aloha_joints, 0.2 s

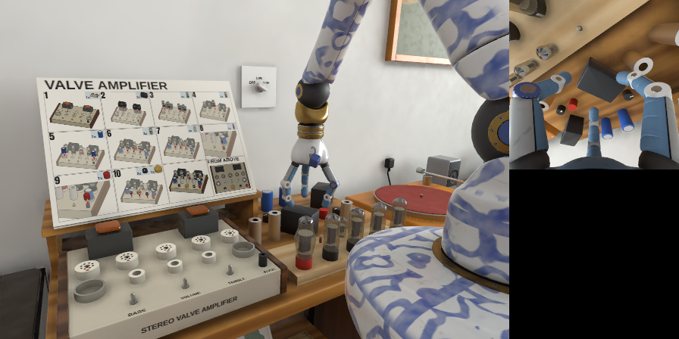R joints -6 28 -10 116 7 35 -37, 490 -17 892, 1 -1 -100, 88 47 1, 76, tips 0 -46 147, 40 23 147, -40 23 147. Torso joints 547. Base. Camera -84 456 1151, 84 -48 -25, -49 -87 1
[-0.100, 0.483, -0.167, 2.033, 0.129, 0.608, -0.642, 0.53, 0.000, -0.046, 0.147, 0.040, 0.023, 0.147, -0.040, 0.023, 0.147, 0.547, 0.000, 0.000, 0.000]

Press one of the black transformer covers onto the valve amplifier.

[-0.096, 0.487, -0.165, 2.029, 0.132, 0.609, -0.645, 0.54, 0.000, -0.047, 0.147, 0.040, 0.023, 0.147, -0.040, 0.023, 0.147, 0.547, 0.000, 0.000, 0.000]
